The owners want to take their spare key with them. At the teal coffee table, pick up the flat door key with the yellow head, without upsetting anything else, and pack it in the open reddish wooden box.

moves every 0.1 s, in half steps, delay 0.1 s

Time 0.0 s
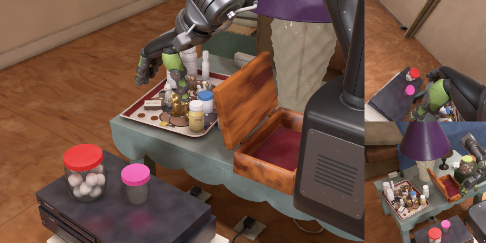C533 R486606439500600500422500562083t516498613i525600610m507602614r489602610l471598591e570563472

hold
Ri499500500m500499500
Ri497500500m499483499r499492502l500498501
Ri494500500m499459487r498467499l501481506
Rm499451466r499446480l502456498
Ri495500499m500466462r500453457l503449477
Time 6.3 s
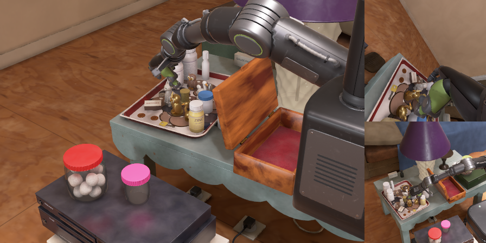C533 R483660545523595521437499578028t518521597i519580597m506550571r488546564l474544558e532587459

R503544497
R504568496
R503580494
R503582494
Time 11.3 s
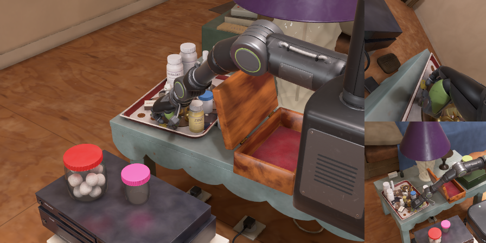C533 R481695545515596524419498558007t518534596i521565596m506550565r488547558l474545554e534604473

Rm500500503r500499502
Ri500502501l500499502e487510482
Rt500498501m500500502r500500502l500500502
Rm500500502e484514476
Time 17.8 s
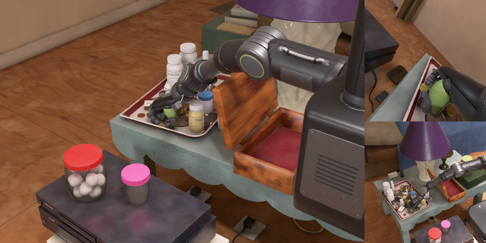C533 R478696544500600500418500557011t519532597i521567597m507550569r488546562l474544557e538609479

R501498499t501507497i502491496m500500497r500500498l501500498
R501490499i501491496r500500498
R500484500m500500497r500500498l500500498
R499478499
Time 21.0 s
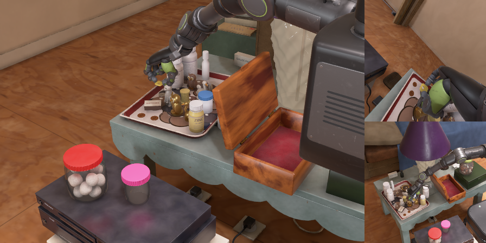C533 R478658544500600500418500557010t518532598i521567598m507550561r488547555l474545551e538571477

R500452497e500454500
R501452499e500454500
R501452499e500454500
R499450499e500454500
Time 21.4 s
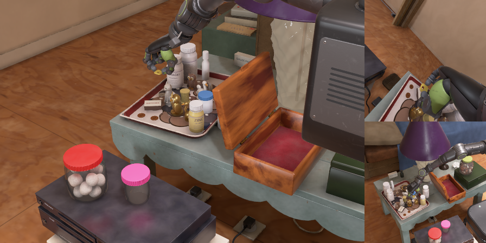C533 R478650544500600500418500557010t518532598i521567598m507550561r488547555l474545551e538565477

R500450497e500454500
R500454497e500456500
R501456499e500458500
R501456499e500458500
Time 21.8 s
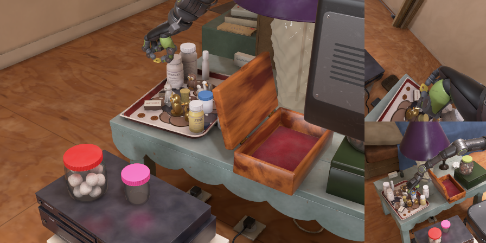C533 R478641544500600500418500557010t518532598i521567598m507550561r488547555l474545551e538556477

R500454500e500458500
R500454497e500456500
R500460497e500460503
R500470497e500470503
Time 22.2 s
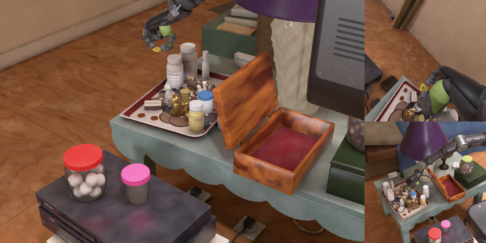C533 R478633544500600500418500557010t518532598i521567598m507550561r488547555l474545551e538548477

R501482499
R501492499
hold
R499494499
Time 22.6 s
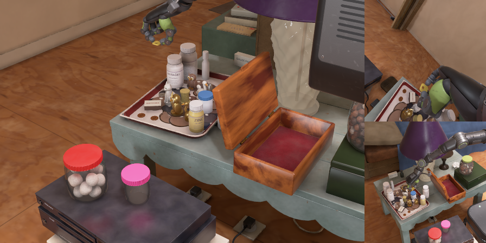C533 R478630544500600500418500557010t518532598i521567598m507550561r488547555l474545551e538543477

hold
hold
R520496486500508500500
R541494470499516499500
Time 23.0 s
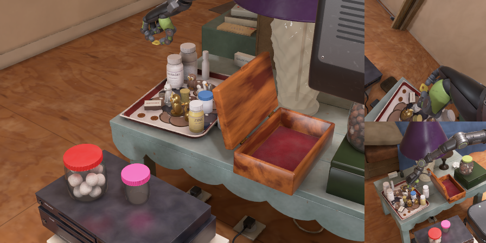C533 R478629544500600500418500557010t518532598i521567598m507550561r488547555l474545551e538542477

R559492454499526496500
R570490445499530496500
R584492439497534494500
R595494434496538493500e595420543
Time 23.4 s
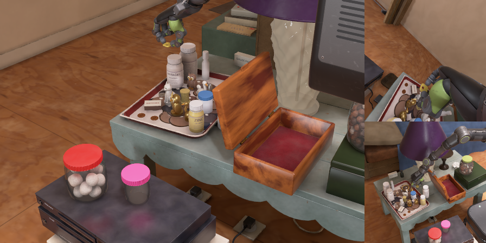C533 R487628537501600499427502568010t518532598i521567598m507550561r488547555l474545551e540531475

R601494428497538492500e607436548
R598494425497538492500e591450530
R598496425497538492500
R597496429497540492500
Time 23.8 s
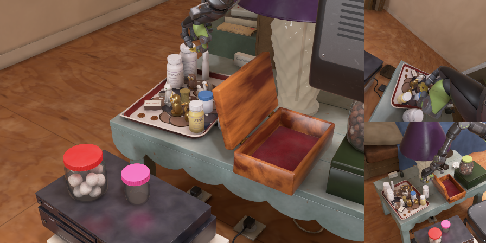C533 R506627525505600497446505584010t518532598i521567598m507550561r488547555l474545551e558518482

R598498434498542490500
R600500438498542490500
R601502439497542489500
R600504441498542490500
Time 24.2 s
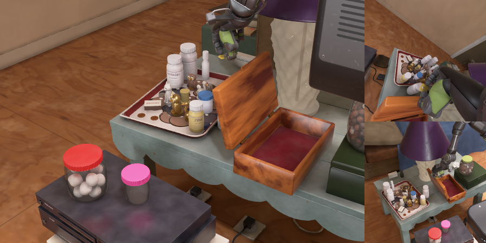C533 R524627512509599494469508595010t518532598i521567598m507550561r488547555l474545551e565511480

R595522445500542492500
R590544454501540493500
R573576468503534497500
R552598484506526503500e471590558
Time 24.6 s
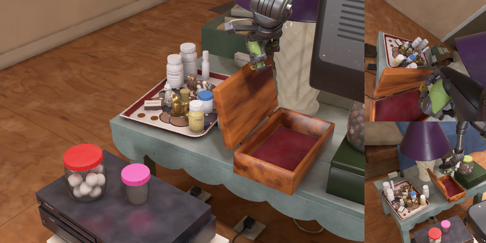C533 R544632501512599491499509600010t518532598i521567598m507550561r488547555l474545551e566513482

R538612492507522504500e470614560
R533616498509520506500
R530614498507518507500t502508494i501493497r500501500
R528614500509516508500
